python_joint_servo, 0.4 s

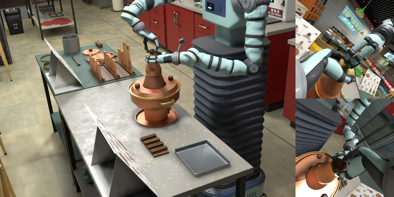R joints 74 29 -65 74 142 -97 -46, 432 -1 1126, 0 0 -100, -64 77 0, 27, tips 12 20 104, 18 59 105, 4 59 105. L joints 1 10 -26 111 40 -27 77, 430 1 1103, 25 -97 -4, -96 -25 9, 52, tips 13 -7 105, 18 -71 105, 4 -72 106. Torso joints 427. Base. Camera 1073 1561 1687, -32 -84 -44, -92 39 -7
right.servo_j([1.287, 0.504, -1.127, 1.291, 2.480, -1.690, -0.801])
right.gripper.move(0.027)
right.move_thumb(0.012, 0.020, 0.104)
right.move_index(0.018, 0.059, 0.105)
right.move_middle(0.004, 0.059, 0.105)
left.servo_j([0.014, 0.171, -0.451, 1.939, 0.695, -0.478, 1.348])
left.gripper.move(0.052)
left.move_thumb(0.013, -0.007, 0.105)
left.move_index(0.018, -0.071, 0.105)
left.move_middle(0.004, -0.072, 0.106)
torso.move(0.427)
base.move(0.000, 0.000, 0.000)

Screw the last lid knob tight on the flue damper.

right.servo_j([1.320, 0.441, -1.137, 1.189, 2.577, -1.854, -0.907])
right.gripper.move(0.005)
right.move_thumb(0.014, 0.037, 0.100)
right.move_index(0.017, 0.048, 0.102)
right.move_middle(0.004, 0.055, 0.104)
left.servo_j([0.014, 0.171, -0.452, 1.940, 0.695, -0.477, 1.348])
left.gripper.move(0.037)
left.move_thumb(0.014, -0.027, 0.103)
left.move_index(0.018, -0.056, 0.103)
left.move_middle(0.004, -0.065, 0.105)
